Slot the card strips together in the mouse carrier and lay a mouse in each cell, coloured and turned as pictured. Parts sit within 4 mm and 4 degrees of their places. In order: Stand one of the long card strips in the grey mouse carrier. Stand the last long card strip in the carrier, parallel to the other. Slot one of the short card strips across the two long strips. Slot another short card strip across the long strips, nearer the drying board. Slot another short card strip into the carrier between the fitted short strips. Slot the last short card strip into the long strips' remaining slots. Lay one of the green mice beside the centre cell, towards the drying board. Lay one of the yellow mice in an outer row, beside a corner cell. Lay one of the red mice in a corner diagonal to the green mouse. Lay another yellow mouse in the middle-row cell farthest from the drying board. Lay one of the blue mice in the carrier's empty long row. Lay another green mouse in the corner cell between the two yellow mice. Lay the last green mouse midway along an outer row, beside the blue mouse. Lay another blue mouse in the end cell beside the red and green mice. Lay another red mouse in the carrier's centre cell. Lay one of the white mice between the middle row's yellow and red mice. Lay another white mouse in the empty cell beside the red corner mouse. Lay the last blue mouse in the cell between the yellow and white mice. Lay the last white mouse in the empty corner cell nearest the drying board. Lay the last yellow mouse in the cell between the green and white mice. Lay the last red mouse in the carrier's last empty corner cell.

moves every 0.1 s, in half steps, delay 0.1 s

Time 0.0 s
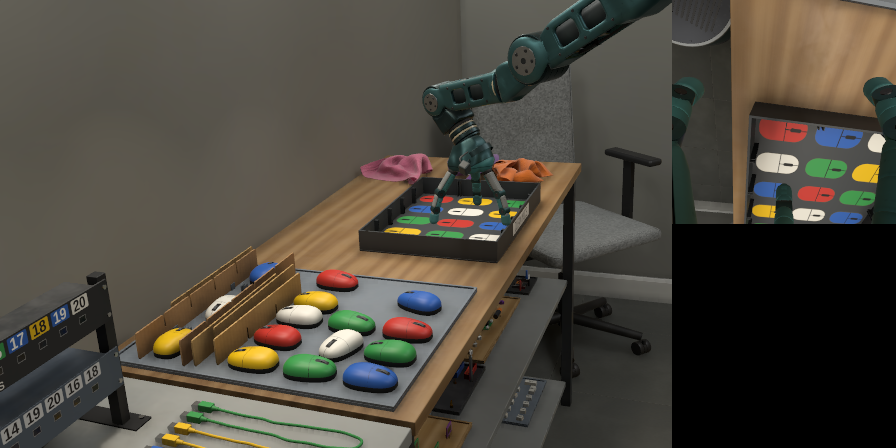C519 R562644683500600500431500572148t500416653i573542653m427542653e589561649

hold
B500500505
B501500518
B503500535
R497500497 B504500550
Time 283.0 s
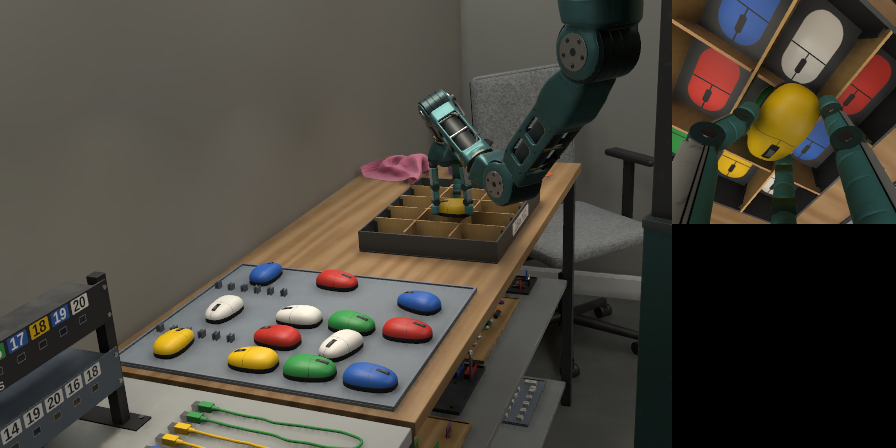C519 R560651728505600499464501407066t500465660i539523664m462522664e578620656

R590498582506504498500
R583498574506502498500
R577498568506502498500
R568498560506502498500
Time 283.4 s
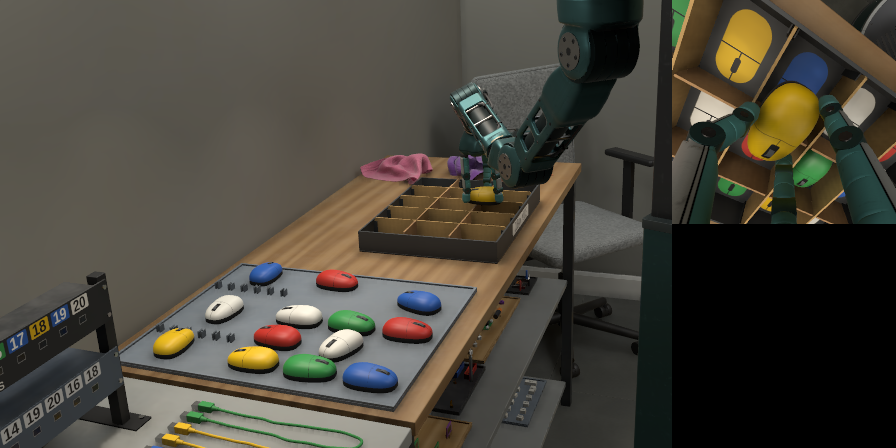C519 R579651745507600502462505408066t500465660i539523664m462522664e586615666

R559498552
R547498542503500497500
R535498529
R518498515504500499500
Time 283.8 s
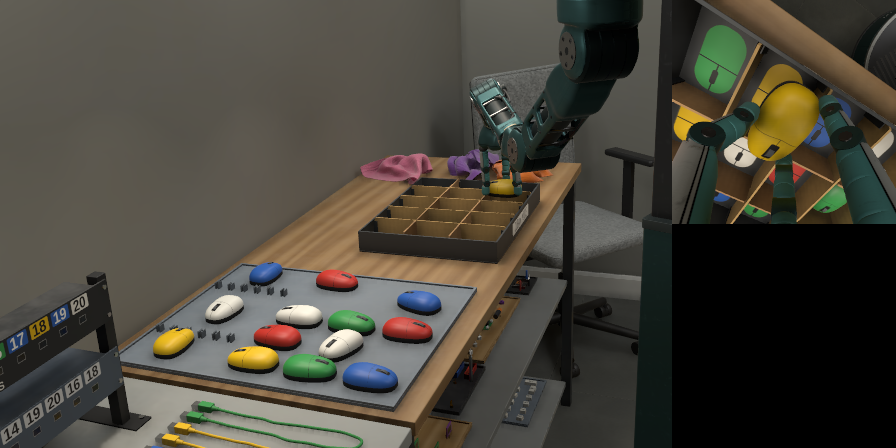C519 R591651756508600504461507408066t500465660i539523664m462522664e591610673

hold
hold
hold
hold
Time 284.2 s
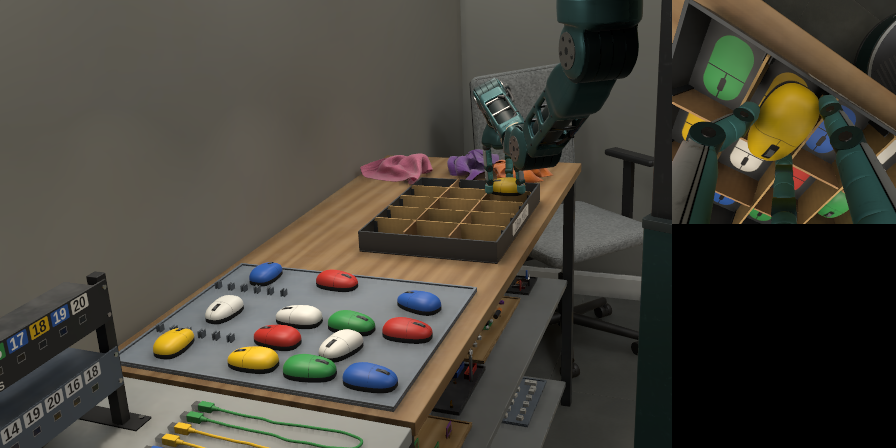C519 R593651757509599505461508408066t500465660i539523664m462522664e592609674

R497506499
R497514499t500504499m504498500
R497528499
R498538501500502500500
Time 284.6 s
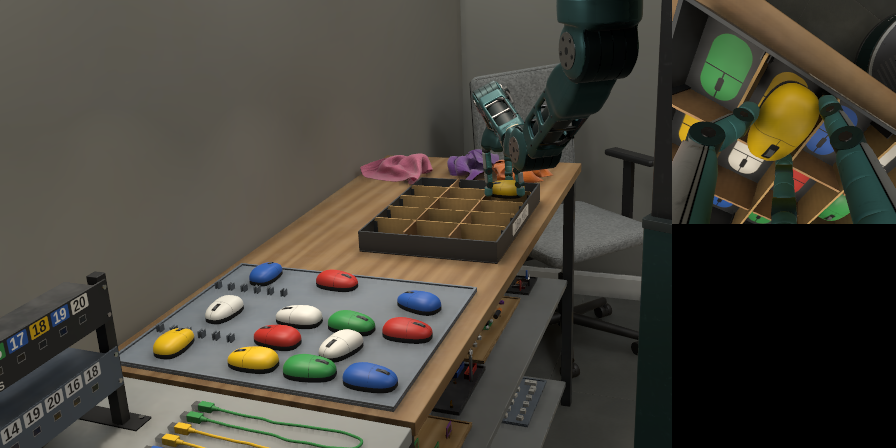C519 R593653757509599505461508408066t500465660i539523664m462522664e592610674

R500542500m503498500
R500538500
R500532500
R500524500
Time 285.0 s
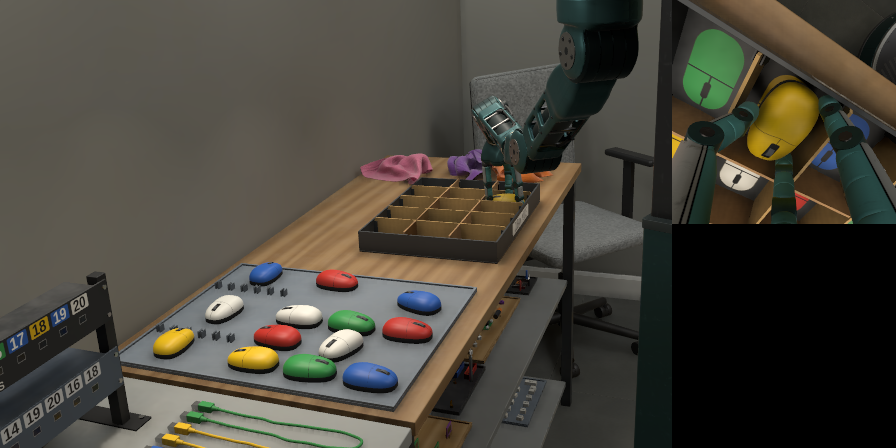C519 R592662757509599505461508408066t500465660i539523664m463521664e592610673

R499516498
R500510500
R499506498i498499500m504497500
Rt500503500m502499500
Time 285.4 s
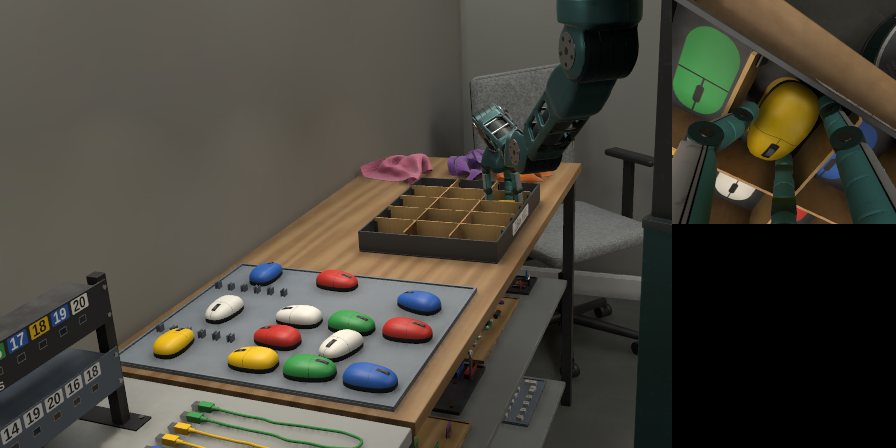C519 R592665757509599505461508408066t500464660i539522664m463521664e592611673

hold
hold
Ri499499500
Rt500499500i500499500
Rm501499500
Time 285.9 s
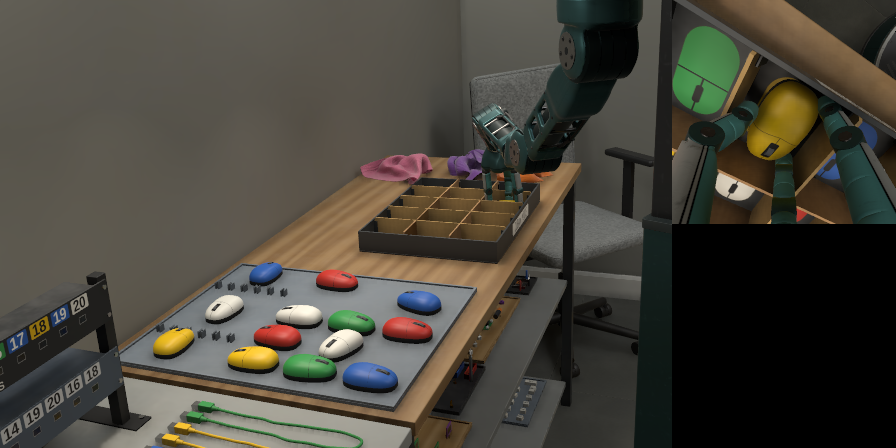C519 R592665757509599505461508408066t500464660i538522664m463521664e592611673

hold
Rt500499500m499500500
R500500500i501499500m499500500
Ri502500500
Rt500499500i502500500m499500500
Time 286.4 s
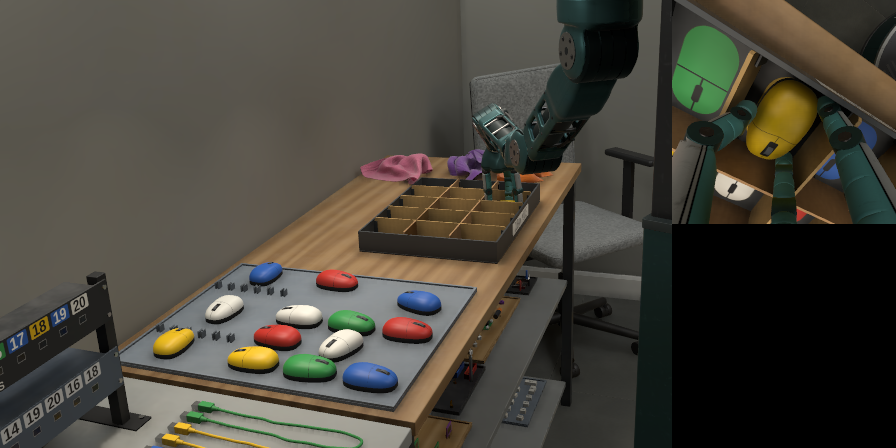C519 R592665757509599505461508408067t500462660i538522664m463521664e592611673

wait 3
R499500498
R499498496
hold
R499494498t500499500
R499490498
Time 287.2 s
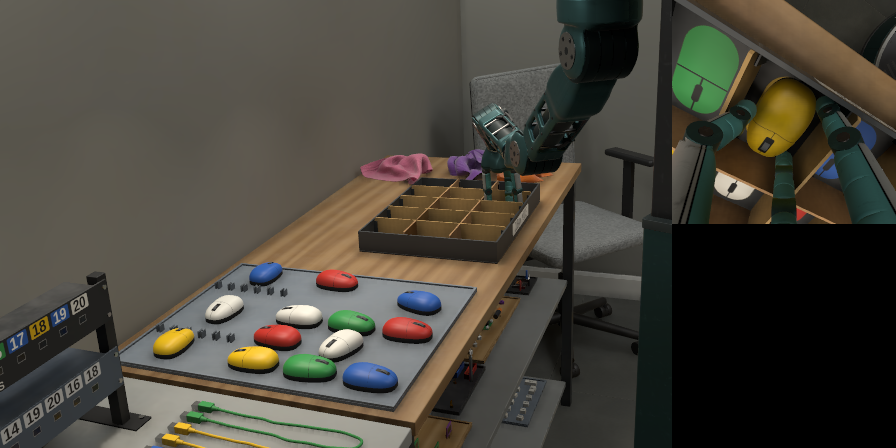C519 R592665757509599505461508408067t500461660i538522664m463521664e592611672

R499488498
Rt500499500i501501500
hold
hold
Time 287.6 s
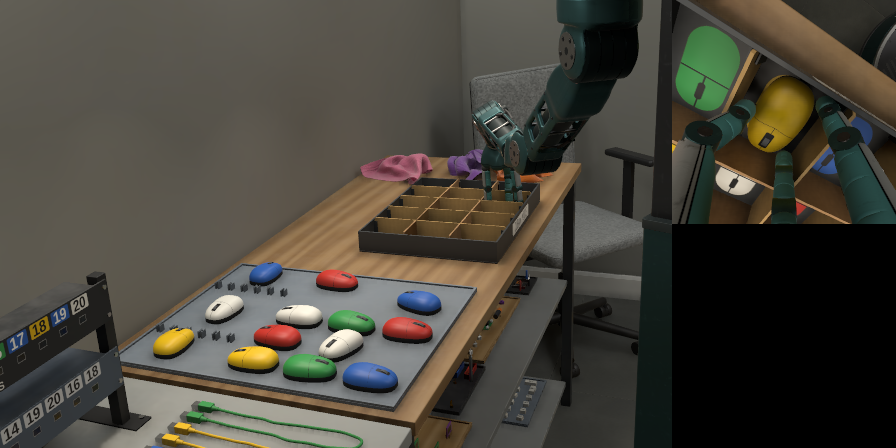C519 R592663756509599505461508408067t500461660i538522664m463521664e592611672

R500490500t500499500
R500478500
R500468500
R500462500t500499500
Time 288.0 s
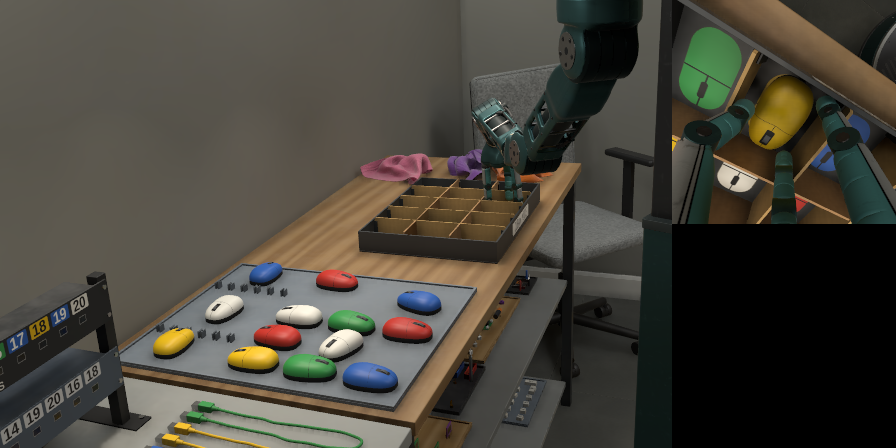C519 R592661756509599505461508408068t500460660i538522664m463521664e592611672

R500462500
R500468500
R500482500
R500494500
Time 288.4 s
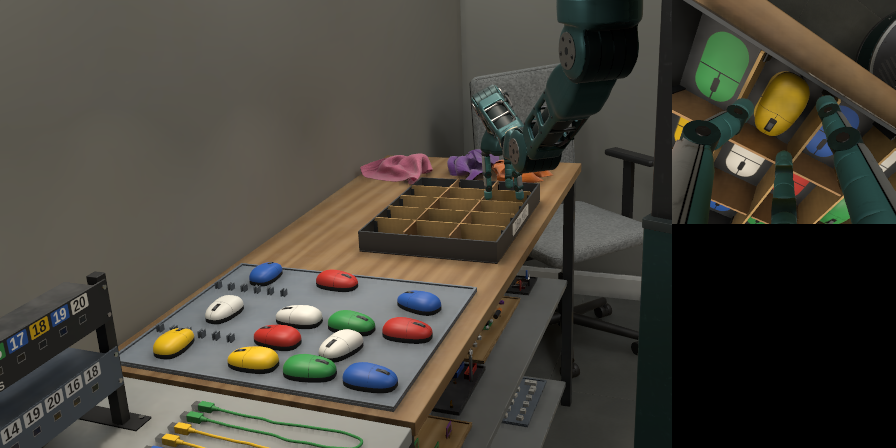C519 R592654756509599505461508409069t500459660i538522664m463521664e592610673

Rt500499500
hold
R500498500
R500494500
R500486500e500486500
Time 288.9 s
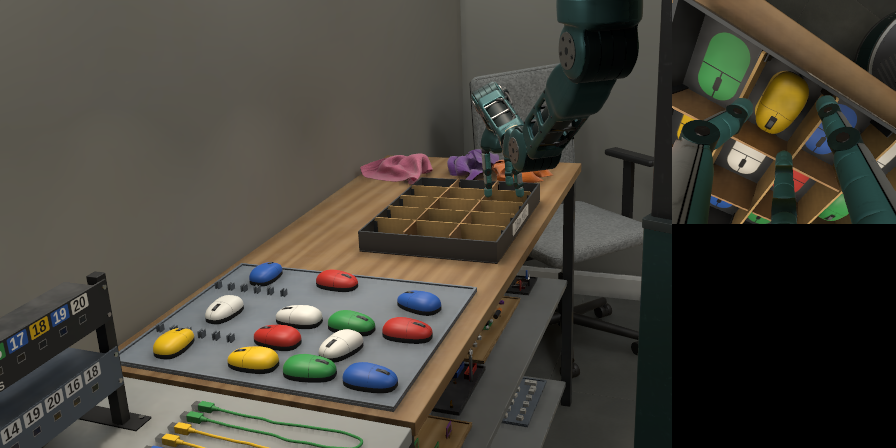C519 R592652756509599505461508408069t500458660i538522664m463521664e592610674

R500484500e500482500
hold
hold
hold
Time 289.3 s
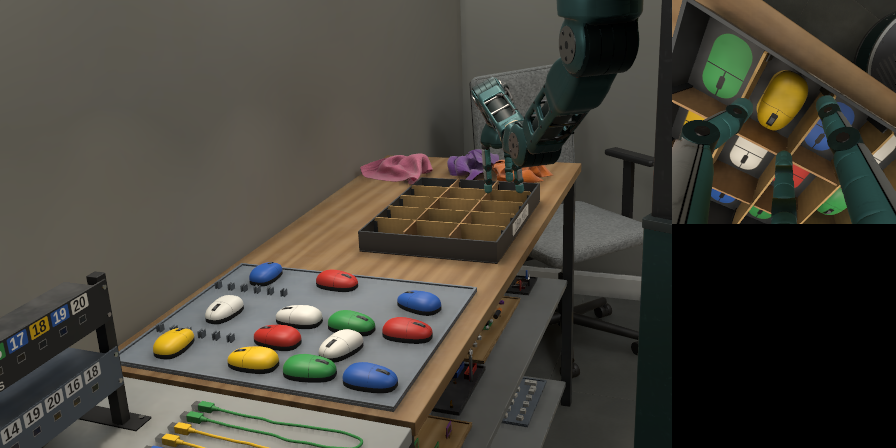C519 R592650756509599505461508408069t500458660i538522664m463521664e592607674

hold
B499500499
B495500490
B488500476
R504498499 B480501461
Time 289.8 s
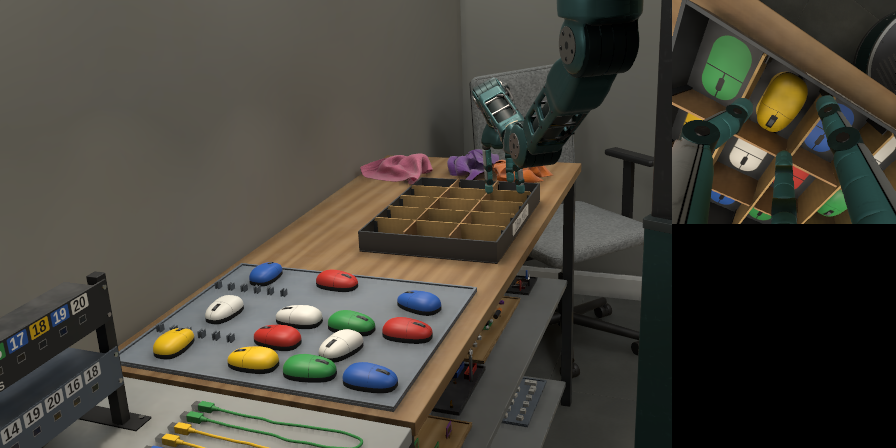C519 R594651756509599505460508409069t500458660i538522664m463521664e593607673

R508498498 B474501448
B469502439
R503498497 B465502432
B463502429
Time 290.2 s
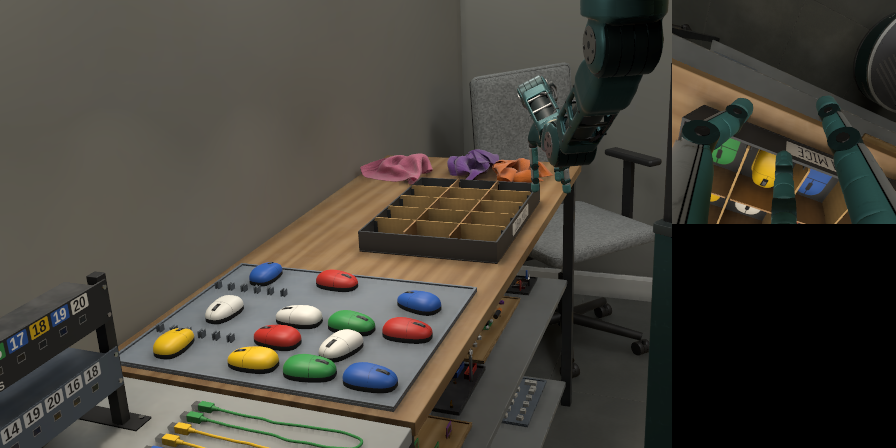C519 R625650750510599504447508416069t500458660i538522664m463521664e612607668

Rt500499500 B464502429
B465502431
B468502438
B473502448
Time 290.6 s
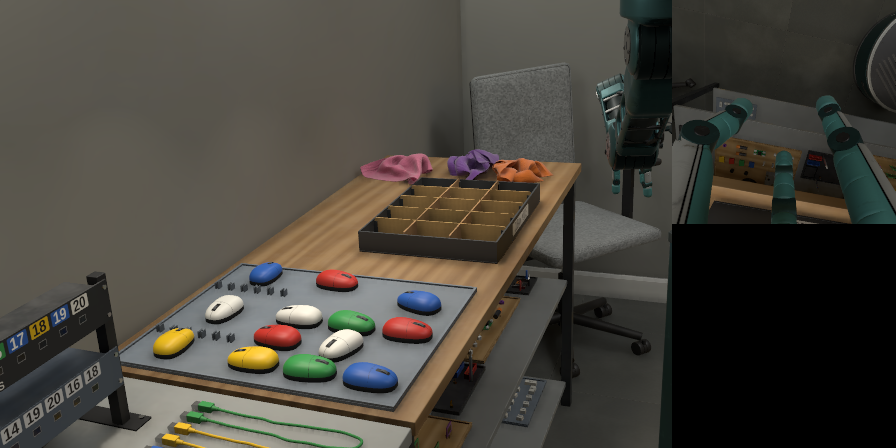C519 R668650732510599502430508429070t500457660i538522664m463521664e637608655

B479501460
B486501474
R495502504 B494501489
R494502506 B495500503
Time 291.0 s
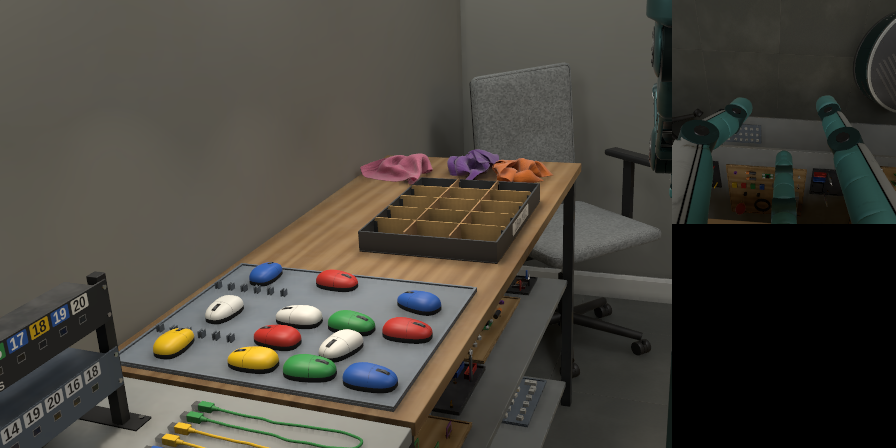C519 R692650717510600501421508439070t500457660i538522664m463521664e651608645

R496502506t500499500 B486500518
B474500533
R499494492 B463499547
B454498559
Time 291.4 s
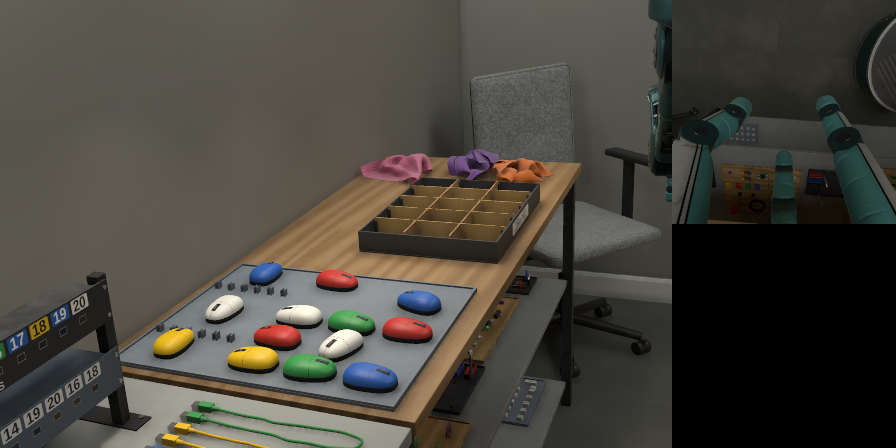C519 R686651715510599500424508436070t500457660i538522664m463521664e649607640

R498496494 B447497567
R499500498500498500500 B442496572
B441496574
B442496572
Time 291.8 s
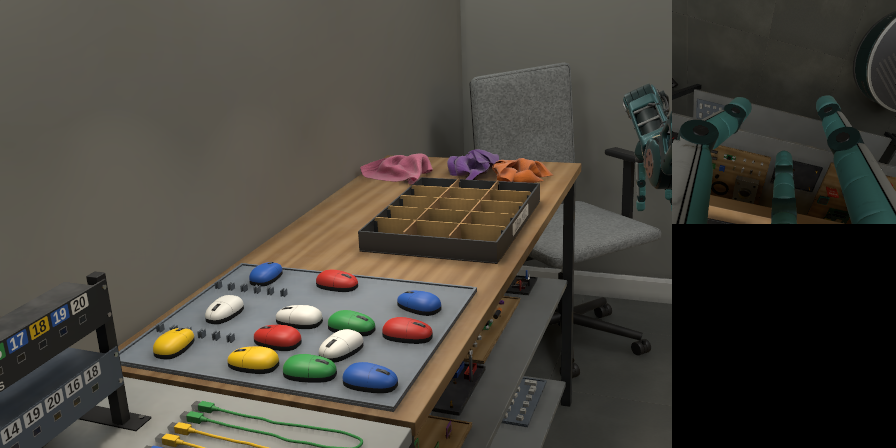C519 R664650700510599503438508422071t500456660i538522664m463521664e642608620

B445496568
R501500502 B450497561
B459498550
B469498538
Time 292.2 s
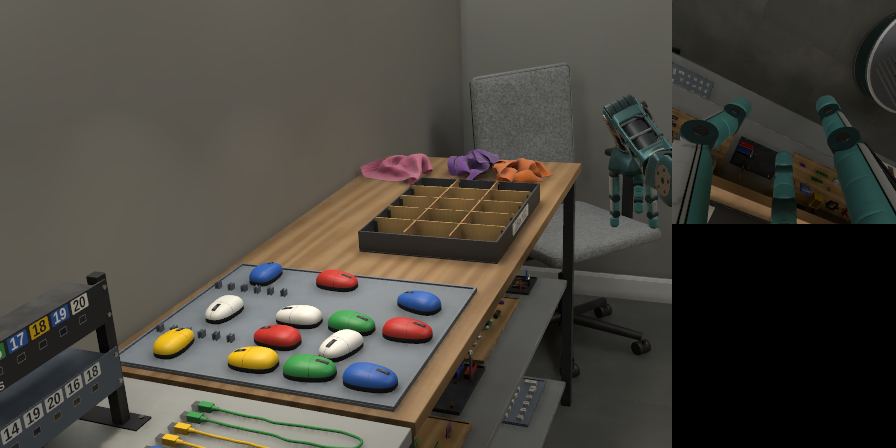C519 R644650679509599505456508411071t500456660i538522664m463521664e639608597

R500504506 B479499525
B491499510
R501502504500502500500 B503499506
B514499515
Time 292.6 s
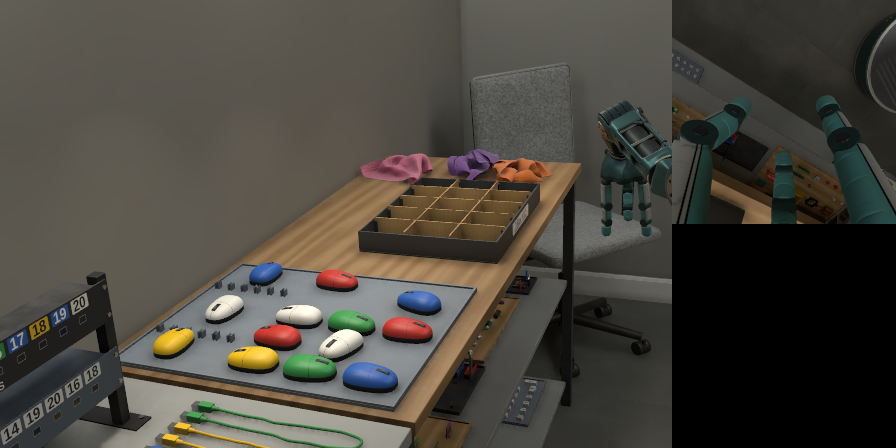C519 R638650670509599506464508407071t500456660i538522664m463521664e640608588

R497504503 B524500530
R492504502 B533501544
R492502501 B541501554
B548502561
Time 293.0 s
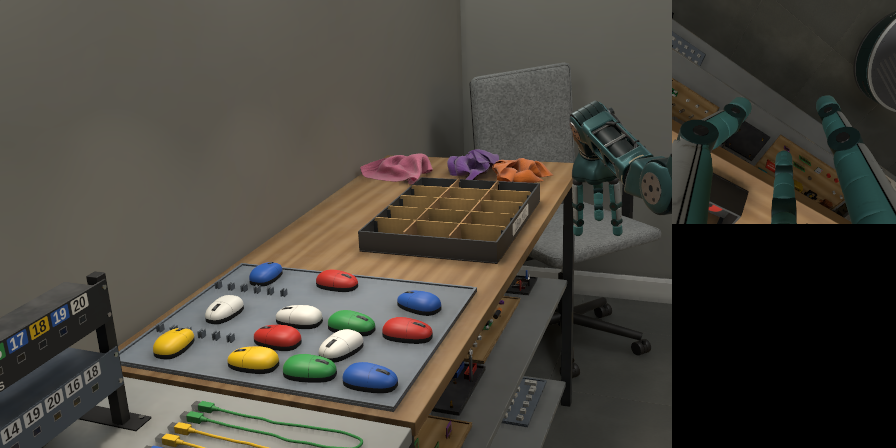C519 R620650674508600506470508405071t500456660i538522664m463521664e627608592

R496500499 B554503570
Rt500499500 B558504575
B561504578
B562505578
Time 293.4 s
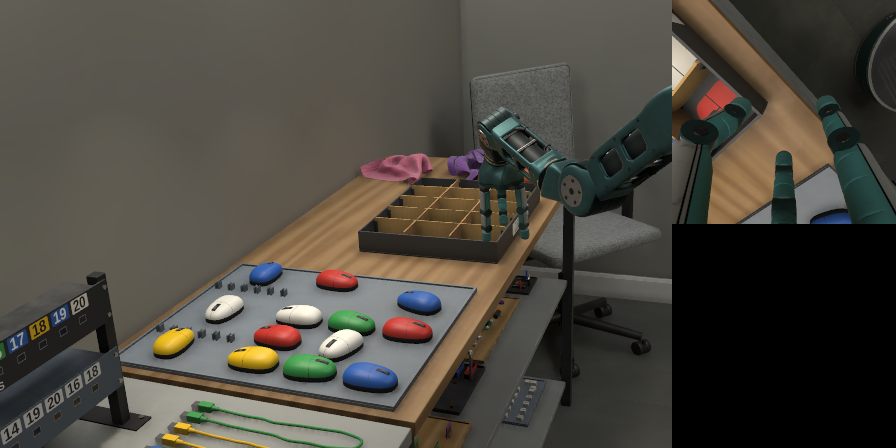C519 R570650676506599508489508401071t500456660i538522664m463521664e594608597

R499500498500498500500 B561505578
B559504574
B554504566
B548503560
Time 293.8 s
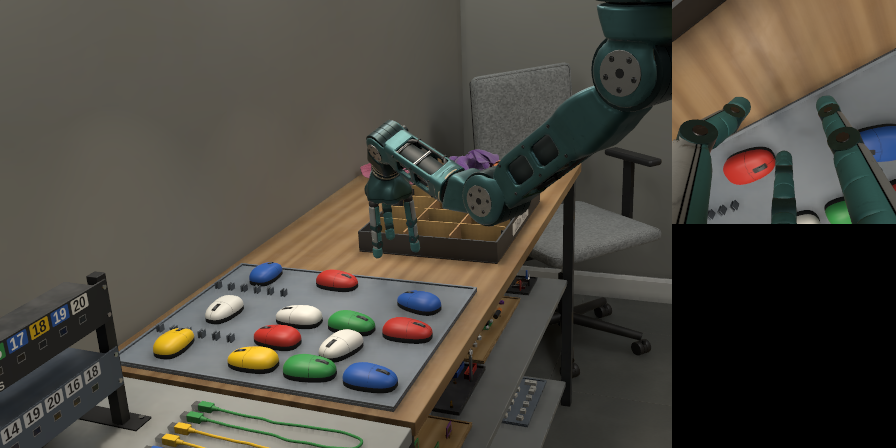C519 R513651666505599509513508401071t500456660i538522664m463521664e555608594

B541503550
B532502539
R504496501 B523502527
R507496502 B513501515
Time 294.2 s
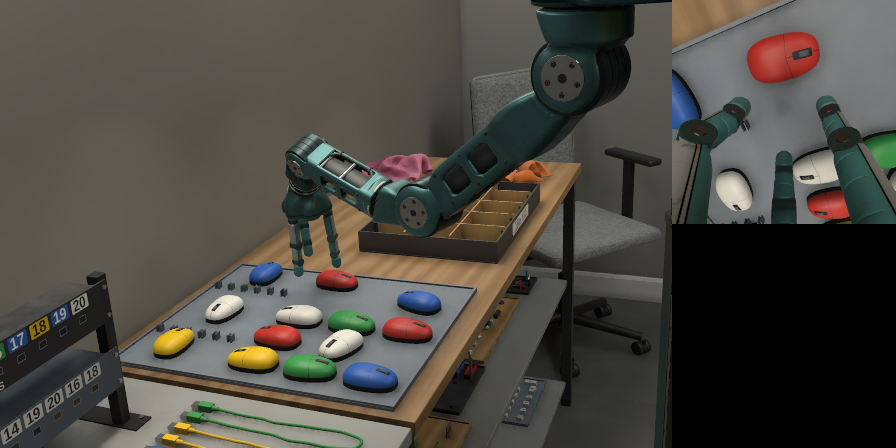C519 R476651650504599510529508405071t500456660i538522664m463521664e529608587

R508496504500502500500
R507498502
hold
hold
